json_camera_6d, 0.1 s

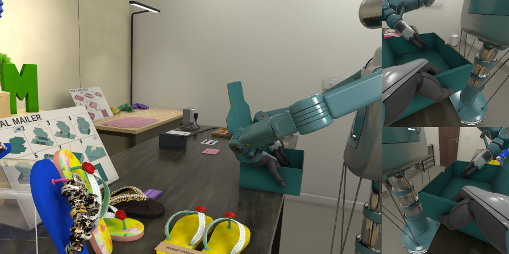R 413 146 1436, 59 81 4, -27 24 -93, 3, tips 17 39 123, 17 57 124, 4 57 123. L 321 195 1175, 51 84 -16, -41 8 -91, 3, tips 15 -38 124, 21 -56 126, 5 -57 125. Base. Camera 1337, 4 -98 -19
{"right": {"position": [0.413, 0.146, 1.436], "rotation": [0.762, -0.536, -0.363, -0.274, 0.241, -0.931], "gripper": 0.003, "thumb": [0.017, 0.039, 0.123], "index": [0.017, 0.057, 0.124], "middle": [0.004, 0.057, 0.123]}, "left": {"position": [0.321, 0.195, 1.175], "rotation": [0.752, -0.533, -0.388, -0.414, 0.076, -0.907], "gripper": 0.003, "thumb": [0.015, -0.038, 0.124], "index": [0.021, -0.056, 0.126], "middle": [0.005, -0.057, 0.125]}, "base": [0.000, 0.000, 0.000]}

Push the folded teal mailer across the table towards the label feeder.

{"right": {"position": [0.414, 0.147, 1.437], "rotation": [0.757, -0.540, -0.367, -0.277, 0.244, -0.929], "gripper": 0.000, "thumb": [0.020, 0.068, 0.108], "index": [0.020, 0.037, 0.115], "middle": [0.004, 0.050, 0.120]}, "left": {"position": [0.320, 0.195, 1.175], "rotation": [0.751, -0.534, -0.387, -0.415, 0.074, -0.907], "gripper": 0.000, "thumb": [0.020, -0.072, 0.105], "index": [0.019, -0.032, 0.113], "middle": [0.005, -0.046, 0.119]}, "base": [0.004, 0.002, 0.000]}
